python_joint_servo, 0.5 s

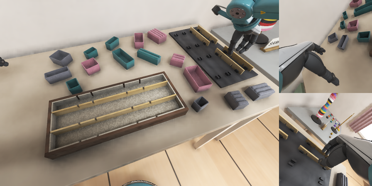R joints 128 37 -126 79 -107 86 -70, 648 -388 75, 2 -8 -100, 33 -94 8, 25, tips 16 27 124, 21 66 125, 4 67 125. L joints 15 71 29 125 73 -91 24, 456 426 125, 0 0 -100, -100 0 0, 96, tips 15 12 123, 21 -106 124, 4 -106 125. Torso joints 170. Base. Head 0 54. Camera 204 0 392, 59 0 -81, 0 -100 0
right.servo_j([2.236, 0.643, -2.202, 1.376, -1.870, 1.509, -1.214])
right.gripper.move(0.025)
right.move_thumb(0.016, 0.027, 0.124)
right.move_index(0.021, 0.066, 0.125)
right.move_middle(0.004, 0.067, 0.125)
left.servo_j([0.268, 1.239, 0.512, 2.175, 1.268, -1.596, 0.417])
left.gripper.move(0.096)
left.move_thumb(0.015, 0.012, 0.123)
left.move_index(0.021, -0.106, 0.124)
left.move_middle(0.004, -0.106, 0.125)
torso.move(0.170)
base.move(0.000, 0.000, 0.000)
head.move(0.000, 0.941)

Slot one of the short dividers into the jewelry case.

right.servo_j([2.229, 0.655, -2.206, 1.385, -1.891, 1.482, -1.217])
right.move_index(0.022, 0.067, 0.125)
left.servo_j([0.269, 1.240, 0.512, 2.176, 1.268, -1.596, 0.417])
